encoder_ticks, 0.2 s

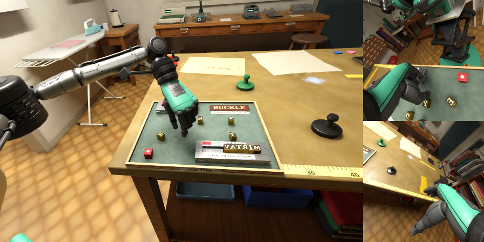R joints 142 84 -85 102 93 -101 19, 415 -418 343, 0 0 -100, 100 0 0, 96, tips 15 -12 123, 21 106 124, 4 106 125, -13 107 122, -28 104 102. L joints 95 56 -83 86 126 -93 -88, 474 228 69, -1 -1 -100, 49 87 -2, 16, tips 15 -25 125, 15 -69 126, 6 -43 74, -10 -40 66, -21 -39 60. Torso joints 218. Base. Head 26 31. Camera 149 40 399, 68 38 -63, 43 -90 -7
3669,3000,1078,3208,3107,900,2259,96,15,-12,123,21,106,124,4,106,125,-13,107,122,-28,104,102,3128,2691,1102,3026,3476,995,1050,16,15,-25,125,15,-69,126,6,-43,74,-10,-40,66,-21,-39,60,218,0,0,2048,2343,2398

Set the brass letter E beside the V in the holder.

3670,2999,1078,3207,3107,900,2259,96,15,-12,123,21,106,124,4,106,125,-13,107,122,-28,104,102,3114,2797,1113,3065,3466,1056,1124,16,15,-25,125,15,-68,126,7,-44,74,-10,-40,66,-21,-39,60,218,0,0,2048,2343,2398
